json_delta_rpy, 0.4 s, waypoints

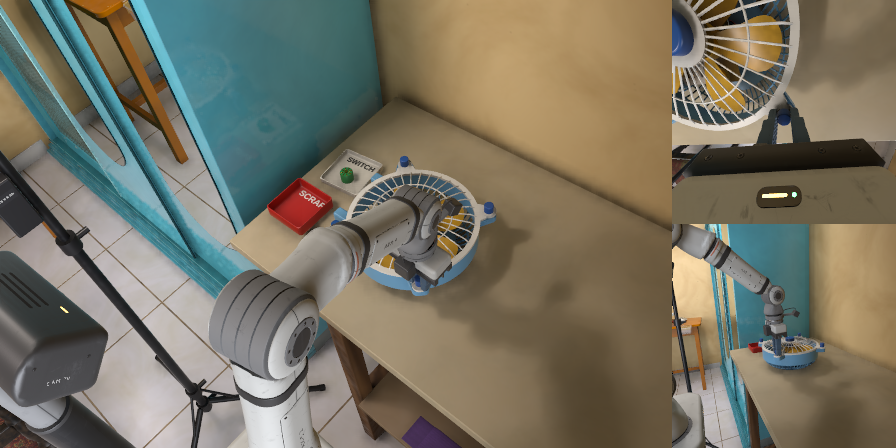R 474 99 110, 6 6 -100, 0 -100 -6, 18. Camera 20 -334 1095, 36 51 -78, 68 -72 -16

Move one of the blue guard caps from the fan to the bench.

{"arm": {"position": {"x": 0.5, "y": 1.1, "z": 38.2}, "rotation": {"roll": -3.3, "pitch": 2.9, "yaw": -0.1}, "grip": 0.00}}
